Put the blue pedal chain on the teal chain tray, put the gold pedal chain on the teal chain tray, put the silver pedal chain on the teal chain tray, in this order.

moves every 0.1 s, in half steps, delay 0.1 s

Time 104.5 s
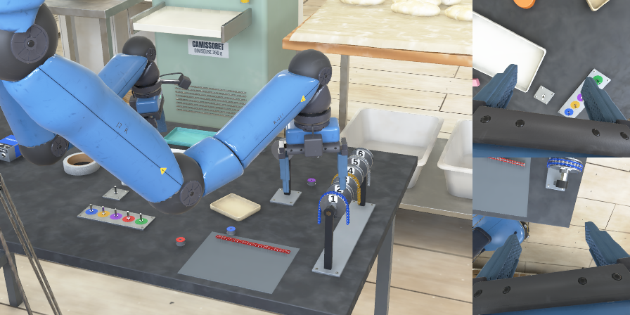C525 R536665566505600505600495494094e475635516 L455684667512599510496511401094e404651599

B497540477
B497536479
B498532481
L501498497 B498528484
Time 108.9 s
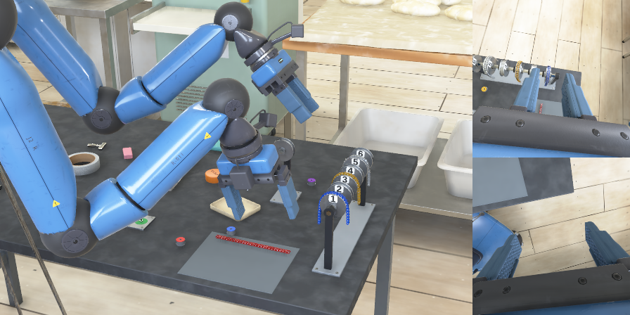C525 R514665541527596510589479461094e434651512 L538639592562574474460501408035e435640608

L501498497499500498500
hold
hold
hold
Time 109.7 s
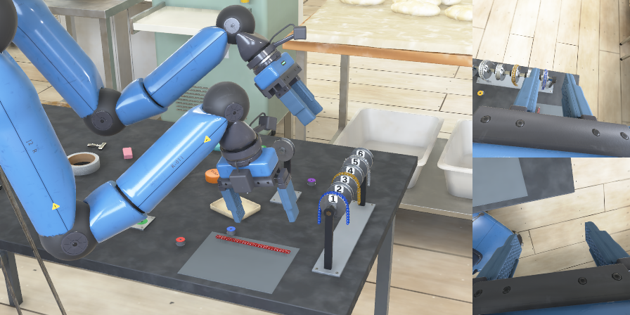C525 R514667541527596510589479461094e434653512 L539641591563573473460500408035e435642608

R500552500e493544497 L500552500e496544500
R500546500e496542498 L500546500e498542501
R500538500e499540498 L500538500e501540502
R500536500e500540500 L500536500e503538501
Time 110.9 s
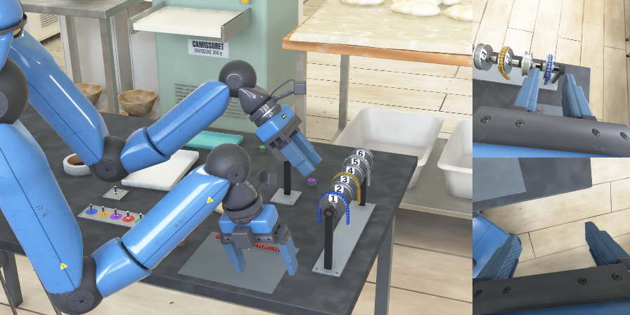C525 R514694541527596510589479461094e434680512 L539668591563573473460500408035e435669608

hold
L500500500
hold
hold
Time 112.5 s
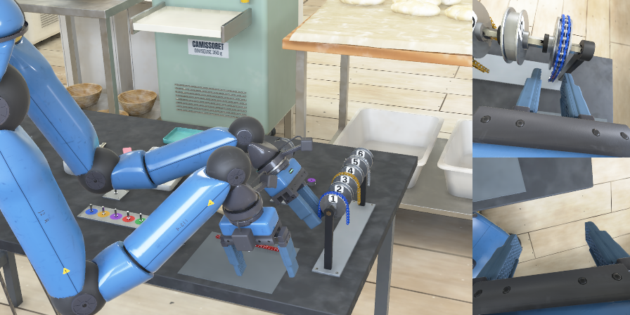C525 R514695541527596510589479461094e434681512 L543698590563573473460500408031e428674608

L500500500498500501469
hold
hold
hold
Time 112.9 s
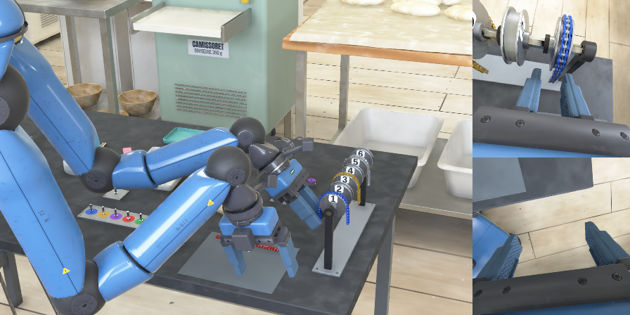C525 R514695541527596510589479461094e434681512 L543698590563573472460499408025e429674608

hold
hold
hold
hold
L496490500
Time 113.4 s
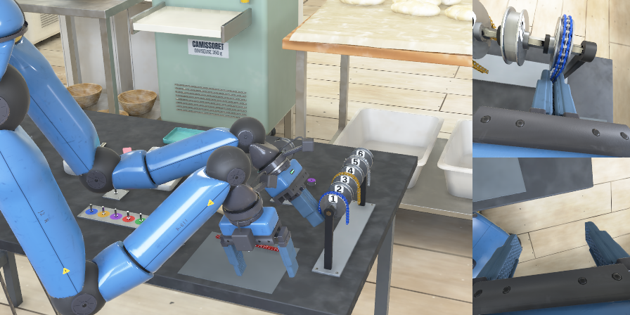C525 R514695541527596510589479461094e434681512 L543698590563573472460499408007e429674608

L492480503501500497500
L489466505
L487450506498500497500
L489432505
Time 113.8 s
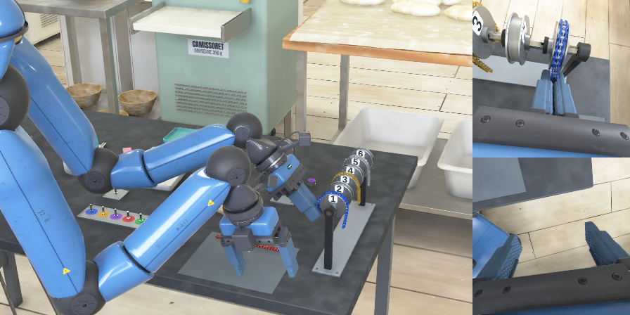C525 R514695541527596510589479461094e434681512 L542693590564572473460500408007e428674608

L492416503498500497500
L498408501
L503404501
L506402501
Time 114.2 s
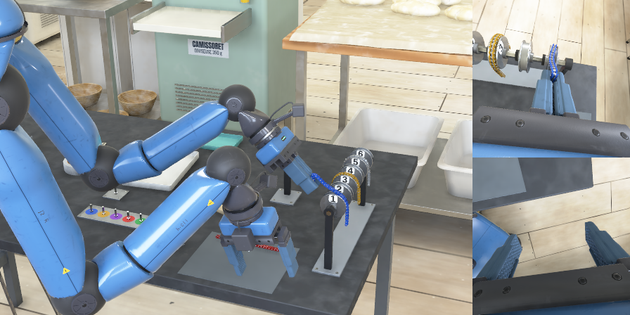C525 R514695541527596510589479461094e434681512 L540676591565570472460500408007e431672608

L504406507502498499500
L497420525504496500500
L489434547506496498500
L482454573508494497500
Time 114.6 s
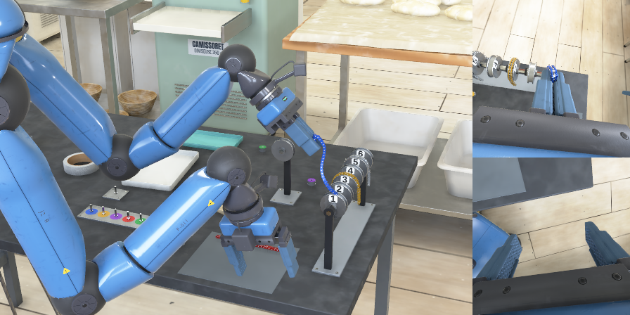C525 R514695541527596510589479461094e434681512 L541656593566570474462501408007e440666609

L475470591511490498500
L471478604513488499500
L470482606515488498500
L468482607515488498500
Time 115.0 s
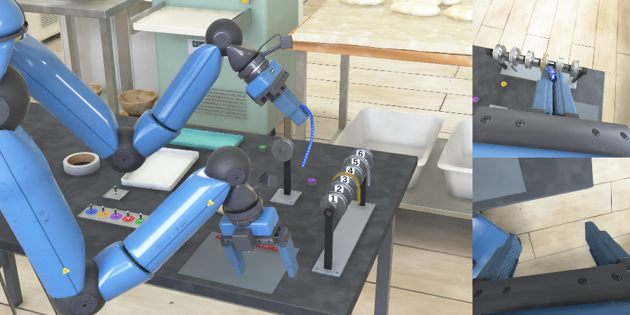C525 R514695541527596510589479461094e434681512 L535648613568571484468509406007e441665615

L469482609514488500500
L469482609514488500500
L469484609515490502500
L468490607515490502500
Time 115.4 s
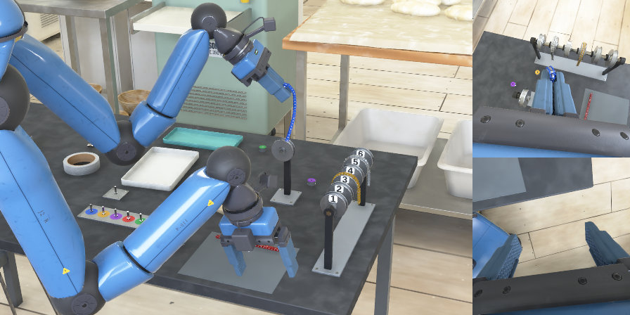C525 R514695541527596510589479461094e434681512 L528644637570572498477520405007e440665624

L468496607515488502500
L469510605514488503500
L470522602514490503500
L469536600515490505500
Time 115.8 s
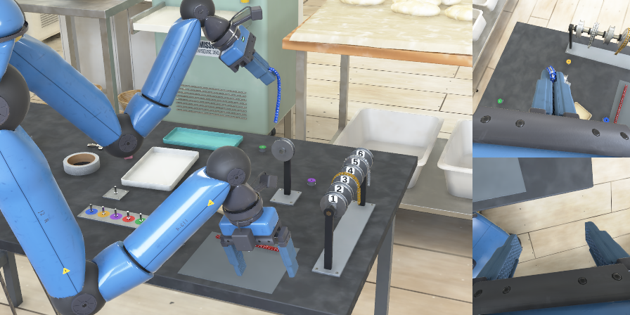C525 R514695541527596510589479461094e434681512 L521644660568573511484530406007e437665633

L469542600515490505500
L469546600515490505500
L469548597513490506500
L471546596513492506500
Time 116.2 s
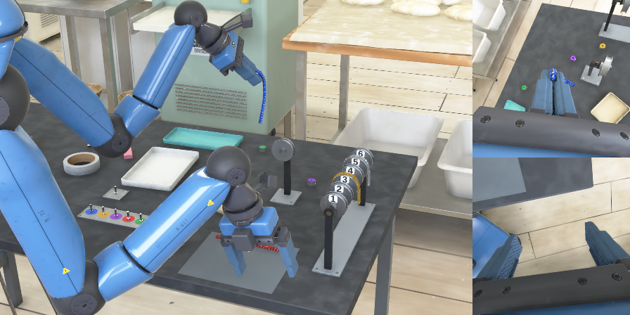C525 R514695541527596510589479461094e434681512 L514653683564573524489539409007e430668638

L469548597513492506500
L468548598513490506500
L469546597511490507500
L468546596513492509500
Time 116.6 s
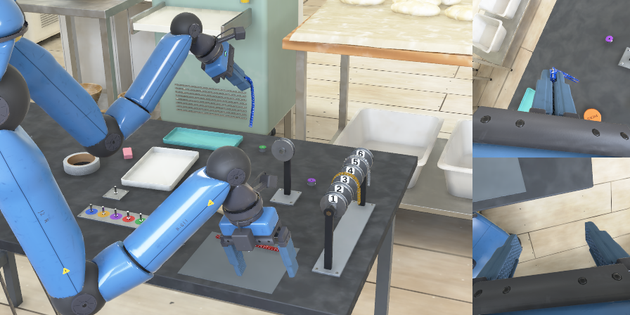C525 R514695541527596510589479461094e434681512 L507664705558574535493547412007e424669642

L469546597513492509500
L469546597513492509500
L470544595511492510500
L471540585511492510500
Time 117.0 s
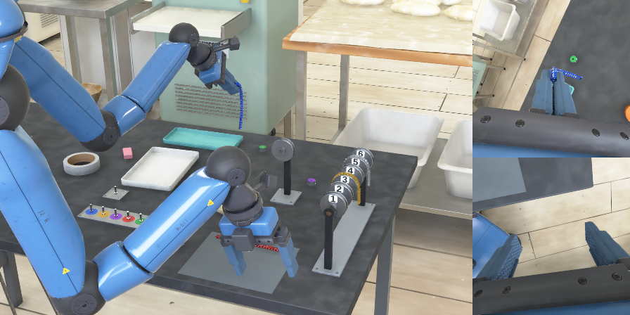C525 R514695541527596510589479461094e434681512 L499675726551574544494554416007e422667647

L477534572510494508500
L484524550506496506500
L491512531504496502500
L497504514
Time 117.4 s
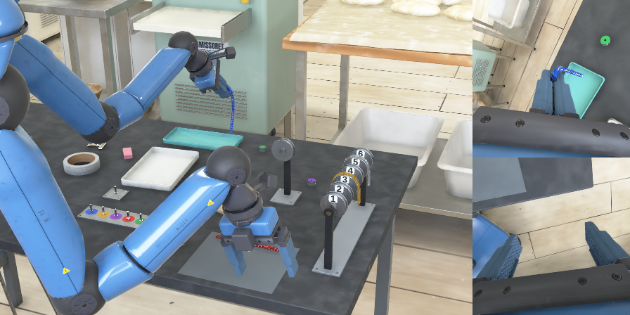C525 R514695541527596510589479461094e434681512 L494683742544574551494559419007e421665653

hold
L500498500
hold
hold
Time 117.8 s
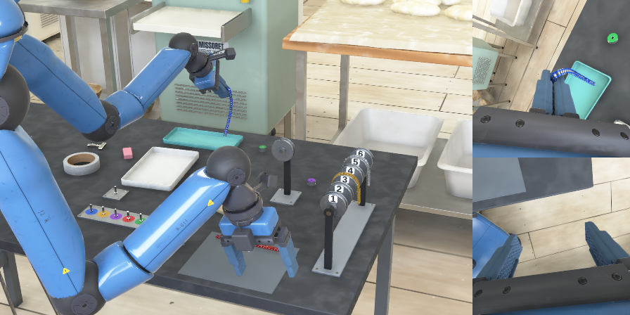C525 R514695541527596510589479461094e434681512 L493684744543574552495559420007e421664653

L498506501
L497514502
L488524507501500502500
L479534511502500503500
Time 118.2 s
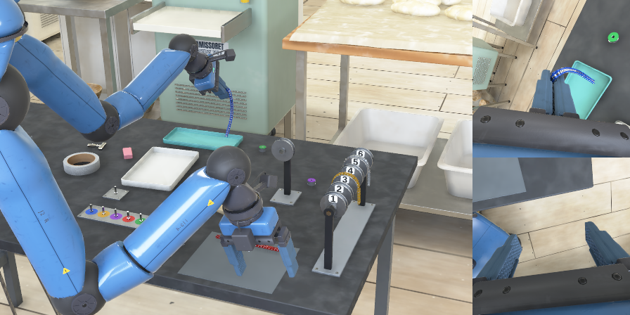C525 R514695541527596510589479461094e434681512 L493685744543574552495559420007e421665653

L464542518504502507500
L449544525506502510500
L440546528507502512500
L435548529507504512500
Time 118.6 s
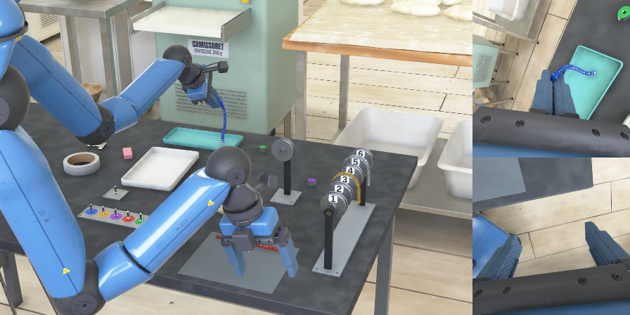C525 R514695541527596510589479461094e434681512 L485694748540574554491561422007e417667653

L438548529507504512500
L443552526506502510500
L452552521505502508500
L458548519505502508500
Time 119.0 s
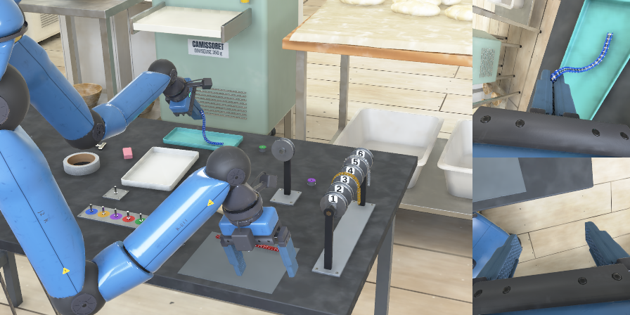C525 R514695541527596510589479461094e434681512 L472705754534575557484564425007e412669652

L468540513504502507500
L475532509503502505500
L485522507
L492512503501500502511
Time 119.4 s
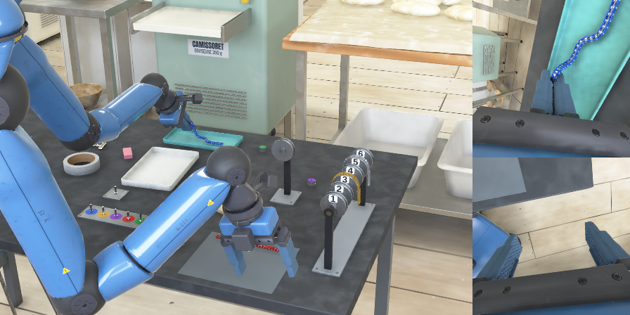C525 R514695541527596510589479461094e434681512 L464715758532575559479566428007e409670652

L496504500
hold
hold
hold
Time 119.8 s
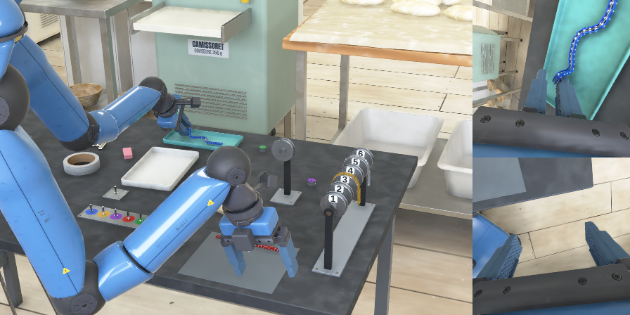C525 R514695541527596510589479461094e434681512 L463716758531575559478566428018e409670652

hold
L499492498
L496484493
L490472488500500500503
L490460480501500497507
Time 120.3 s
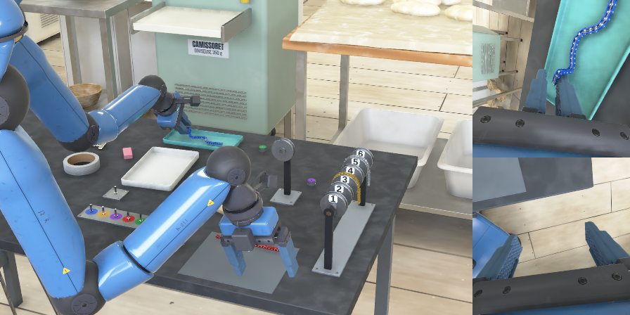C525 R514695541527596510589479461094e434681512 L463715758531575559478566428018e408670652

L499454468498502497500
L511454453497502495508
L527456438494504490500
L542460424490506488500
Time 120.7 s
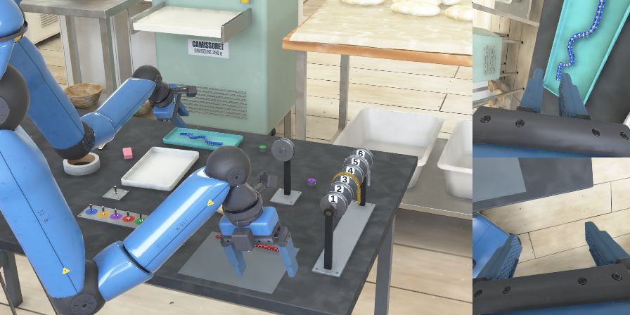C525 R514695541527596510589479461094e434681512 L463705750534574558480566427026e406673646

L552464418488506489500
L556466413488506489504
L558466412487506487500
L558466412487506487500
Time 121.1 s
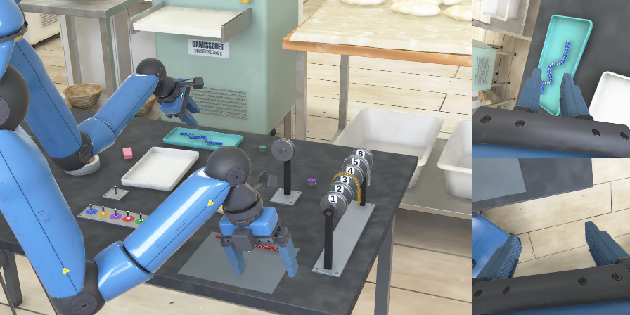C525 R514695541527596510589479461094e434681512 L473697733543575550482562423030e406676639

L558466412487508487500
L557466410485508488503
L555466411484508489500
L558464412485508491500
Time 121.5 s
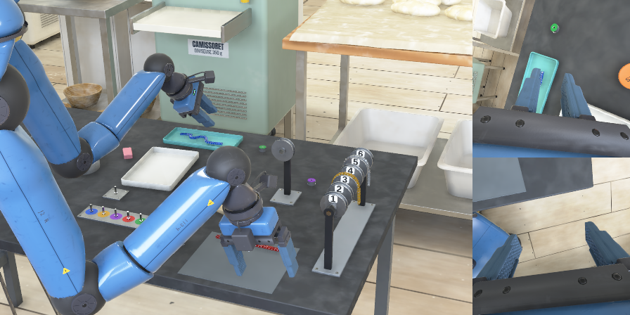C525 R514695541527596510589479461094e434681512 L486689713552575541484556418033e408678634

L558464412485508491500
L557466410485508491500
L555466411483508492500
L555464411483508492500
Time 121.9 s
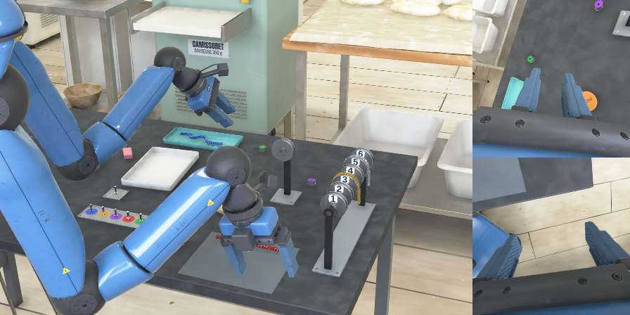C525 R514695541527596510589479461094e434681512 L498682694559575529483547414033e411678631

L554464409484508493500
L552466410482508495500
L553466412482508495500
L553466412483510496500
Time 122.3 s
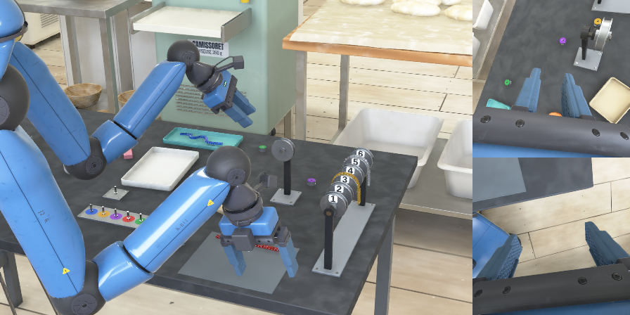C525 R514695541527596510589479461094e434681512 L511674674565575516480537409033e418676629

L554470409483510496500
L554480409482508497500
L552492410483510499500
L551504409483510499500
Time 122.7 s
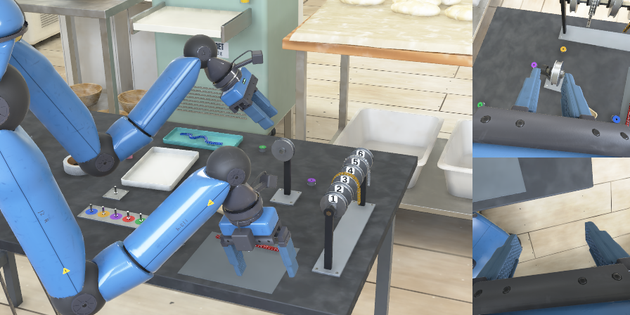C525 R514695541527596510589479461094e434681512 L523668654567574502475526407033e426673626

L551516409483508499500
L551524409484510501500
L552526410484510501500
L551526411482510502500
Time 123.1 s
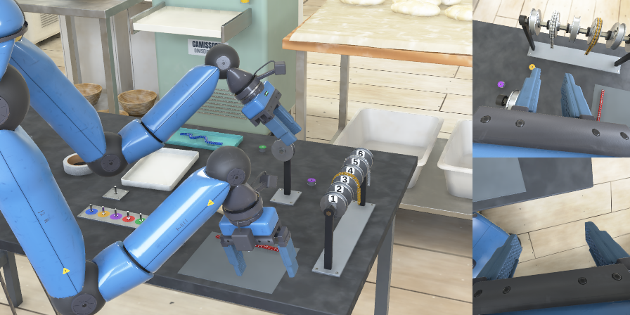C525 R514695541527596510589479461094e434681512 L535671634567574488468514406033e431671622

L544526420485508502500
L538522433487508501500
L526516451491506501500
L515508472496504500500
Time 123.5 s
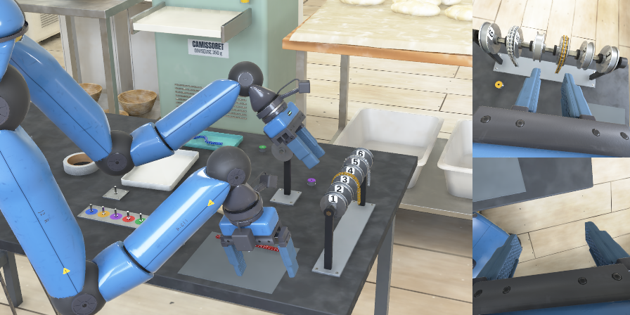C525 R514695541527596510589479461094e434681512 L545677616564573475462502408033e436668618

L507502489
L501500497
hold
hold
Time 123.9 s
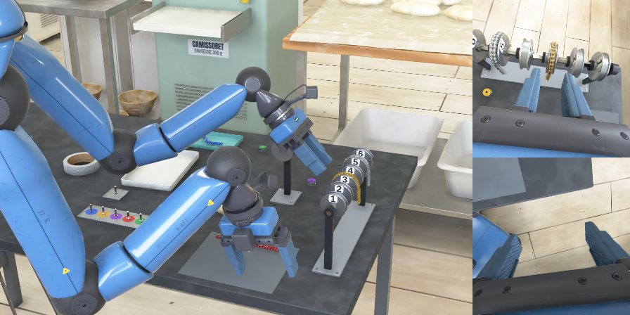C525 R514695541527596510589479461094e434681512 L547678612563572472460500408033e438668617

L503514501
L504532500500500500497
L507552496
L510566494500498500500
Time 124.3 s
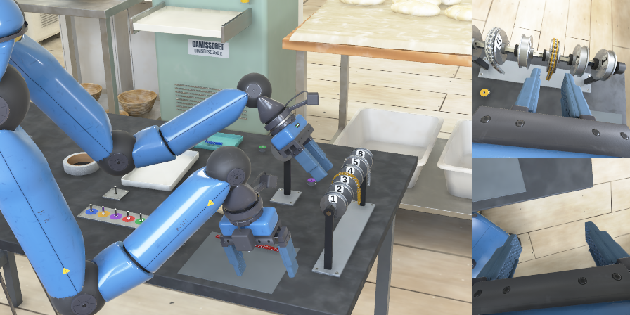C525 R514695541527596510589479461094e434681512 L548683612563572472460500408033e437668617

L513562494
L513550494
L511534495
L508518497
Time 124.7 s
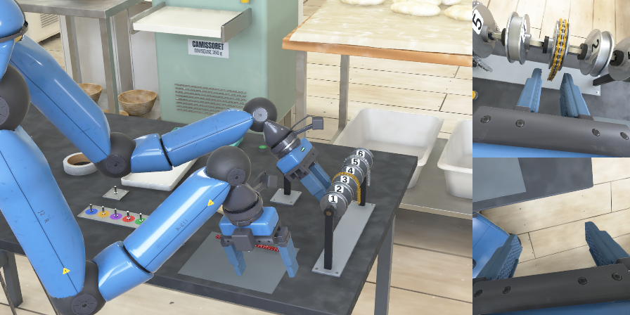C525 R514695541527596510589479461094e434681512 L551696611563572473461500408030e436669616

L503506498
hold
hold
L500500500500500500471
L500500500
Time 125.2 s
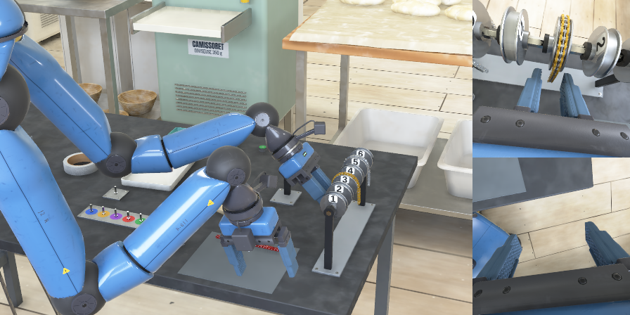C525 R514695541527596510589479461094e434681512 L552697610564572473461500408030e436669616

hold
hold
hold
hold
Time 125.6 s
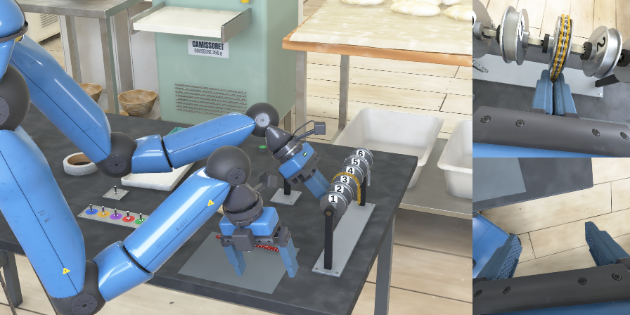C525 R514695541527596510589479461094e434681512 L552698610563572473461500408007e437669616

hold
hold
L497490502
L494480502499500498500
L489466505498500497500
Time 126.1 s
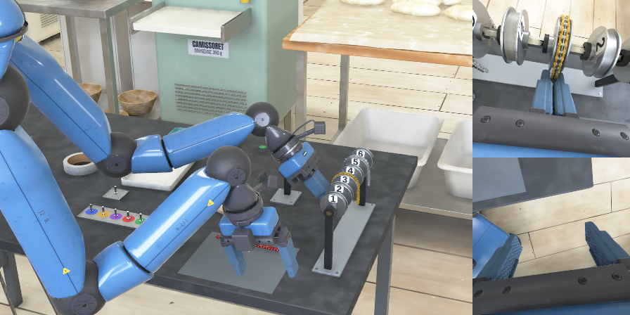C525 R514695541527596510589479461094e434681512 L552697611564572473461500408007e436669616

L487452506498500497500
L487436506499500498500
L493418504499500498500
L496410500499500498500
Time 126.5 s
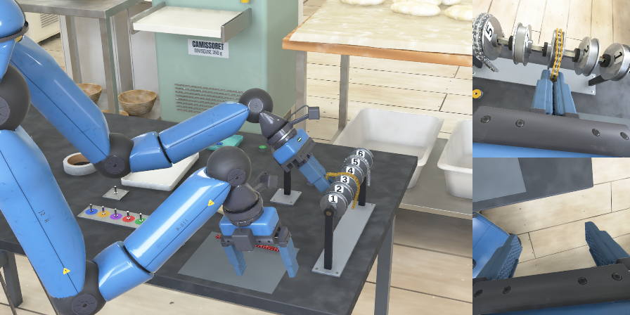C525 R514695541527596510589479461094e434681512 L549686612565571472461500408007e436669616

L502406499
L504404500
L505406504502500499500
L499418522503498498500
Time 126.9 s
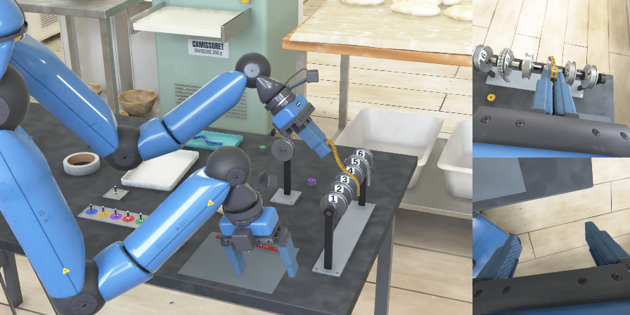C525 R514695541527596510589479461094e434681512 L549666612566570472461500408007e442665617

L493432542506494498500
L485450566509492499500
L479466587512490500500
L474474601513488499500
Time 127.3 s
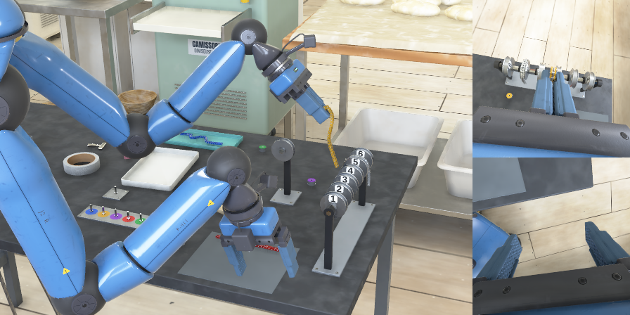C525 R514695541527596510589479461094e434681512 L548651620567571478465505407007e447660621

L471478604515488498500
L469482605516486499500
L466484604516486499500
L464488603517488501500
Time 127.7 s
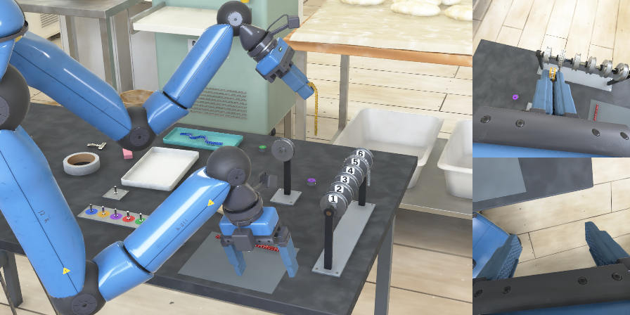C525 R514695541527596510589479461094e434681512 L541646643570571492474515405007e445659629

L464496603515488502500
L462510602515488502500
L460524598517488504500
L461532596515490505500
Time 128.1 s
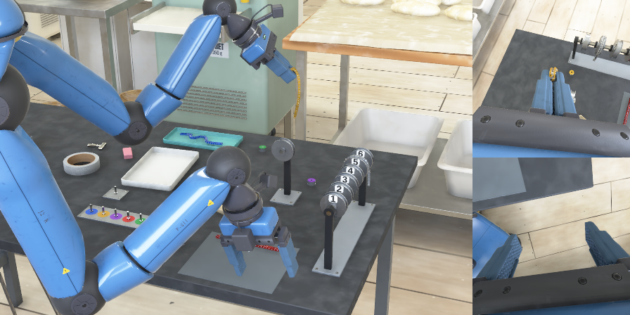C525 R514695541527596510589479461094e434681512 L533646666569572507482526405007e442660637

L460540594515490505500
L459546592515490505500
L457544593515490505500
L456544592513490506500
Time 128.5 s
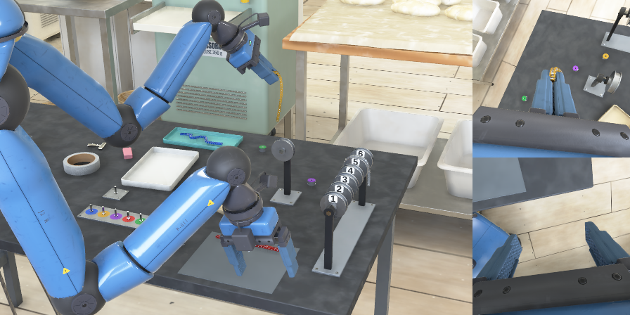C525 R514695541527596510589479461094e434681512 L524654687565573521488536408007e435663641

L455546590514490508500
L452546589514490508500
L451546588514490508500
L451544588514490508500
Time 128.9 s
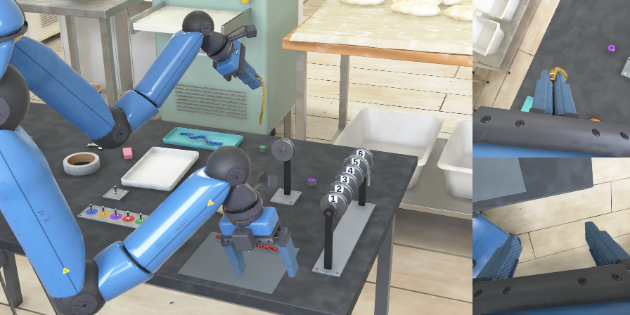C525 R514695541527596510589479461094e434681512 L513665707559574533492545411007e428665645

L448544587514490510500
L446546586514490510500
L448544582514492510500
L453540575511492510500
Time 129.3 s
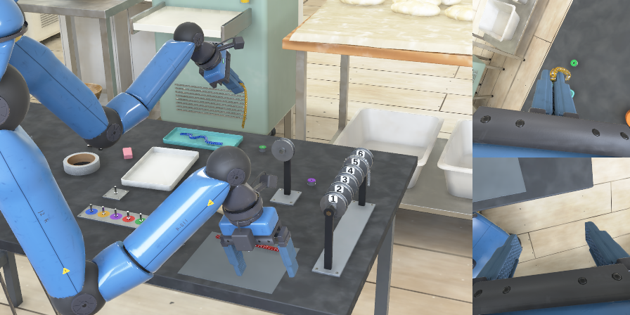C525 R514695541527596510589479461094e434681512 L502675727551574544495554416007e423666648

L460532563510492508500
L471522544506494506500
L481514526505498504500
L491506513
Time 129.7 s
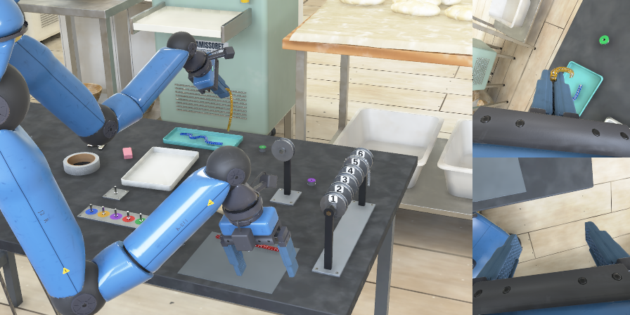C525 R514695541527596510589479461094e434681512 L493683741543574551496559419007e420666652

hold
hold
hold
hold
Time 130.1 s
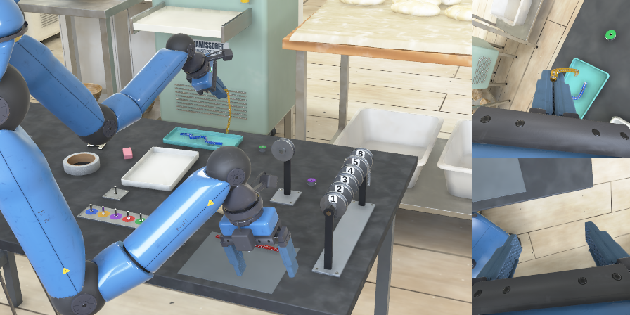C525 R514695541527596510589479461094e434681512 L492684742543574552495560420007e420666652

L500506500
L498514501
L492524503
L483530506501500502500
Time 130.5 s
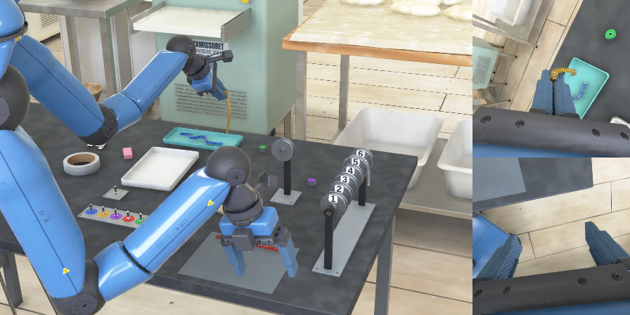C525 R514695541527596510589479461094e434681512 L492685743543574552495560420007e420666652

L468536513503500505500
L457538518505502508500
L445538521506504510500
L438538525506504510500
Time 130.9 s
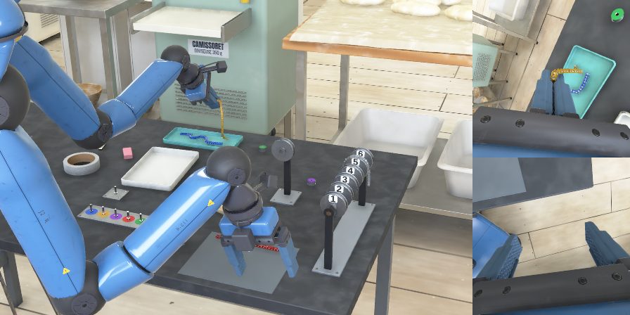C525 R514695541527596510589479461094e434681512 L485693745540574554492561421007e416668650

L438540525506502510500
L441544523506502510500
L446544522506504510500
L452546521506504510500
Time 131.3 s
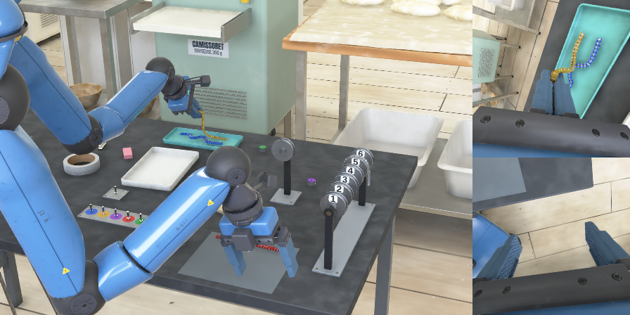C525 R514695541527596510589479461094e434681512 L472702750536575556485564425007e410671649

L459544517505502508500
L464540513504500507500
L471532511
L479524508502502503500
